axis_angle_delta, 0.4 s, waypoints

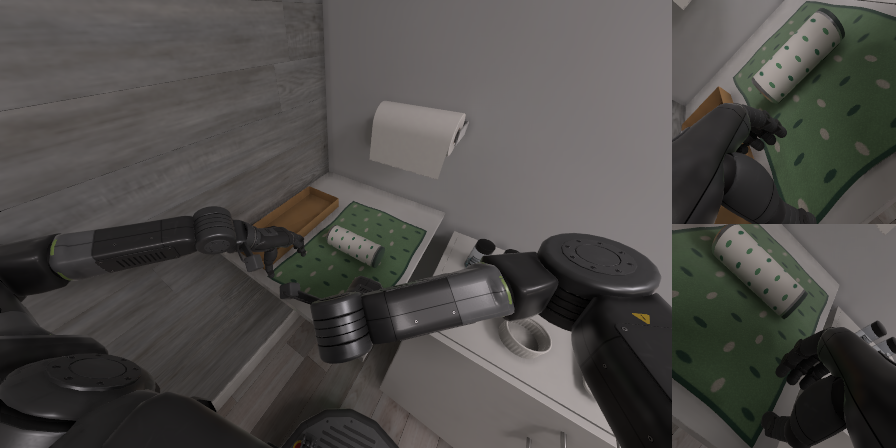R 326 83 911, 7 -1 -100, 99 -9 7, 38, tips 15 20 124, 21 73 125, 4 73 125, -12 74 122, -27 76 109. L 386 301 909, 6 -3 -100, -91 42 -7, 84, tips 15 3 125, 21 -96 126, 4 -96 125, -13 -96 122, -27 -94 107. Base. Head 22 40. Camera 90 35 1389, 68 28 -68, 37 -93 -1

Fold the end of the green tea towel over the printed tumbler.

right position: -0.3 0.2 -2.4; rotation: 0.02 0.90 -0.44 0.7; gripper: 3.8; thumb: 0.0 0.0 0.0; index: 0.0 -0.1 0.0; middle: 0.0 0.0 0.0; ring: 0.0 0.0 0.0
left position: -0.2 0.0 -2.4; rotation: 0.35 0.92 -0.18 2.7; gripper: 5.2; thumb: 0.0 -1.7 0.0; index: 0.0 1.5 0.0; middle: 0.0 1.9 0.0; ring: 0.0 1.9 0.0; little: -0.1 1.6 0.2
base: 0.0 0.0 0.0
head: -0.2 0.0
